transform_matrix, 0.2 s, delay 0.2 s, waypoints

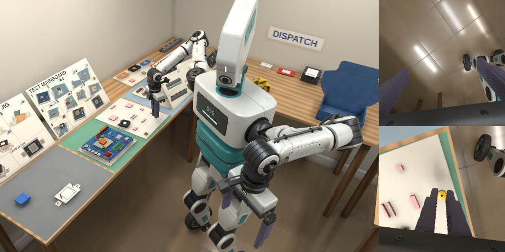R 144 -487 72, 0 0 -100, -7 100 0, 16. L 361 447 415, 0 0 -100, 0 -100 0, 128. Base. Camera 767 748 1146, -44 -63 -64, -84 54 5
right matrix: -0.998 -0.068 0.001 0.144 -0.068 0.998 0.001 -0.487 -0.001 0.001 -1.000 0.072; gripper: 0.016
left matrix: 1.000 0.001 0.001 0.361 0.002 -1.000 0.000 0.447 0.001 0.000 -1.000 0.415; gripper: 0.128
base: 0.000 0.000 0.000

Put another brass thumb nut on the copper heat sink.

right matrix: -0.766 -0.643 0.004 0.230 -0.643 0.766 -0.003 -0.483 -0.001 -0.005 -1.000 0.082; gripper: 0.000
left matrix: 1.000 0.002 0.001 0.362 0.002 -1.000 0.000 0.447 0.001 0.000 -1.000 0.415
